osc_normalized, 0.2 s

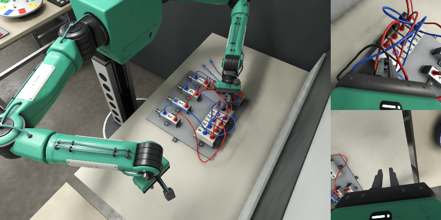R 566 -441 214, 1 1 -100, -12 -99 -1, 20. L 583 90 80, 28 -48 -83, -86 -52 0, 12. Base. Camera 731 -589 956, -35 45 -82, 80 60 -1

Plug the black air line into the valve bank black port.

[0.000, 0.000, 0.000, 0.000, 0.000, 0.000, 0.64, 0.000, 0.000, 0.000, 0.000, 0.000, 0.000, 0.52, 0.000, 0.000, 0.000]
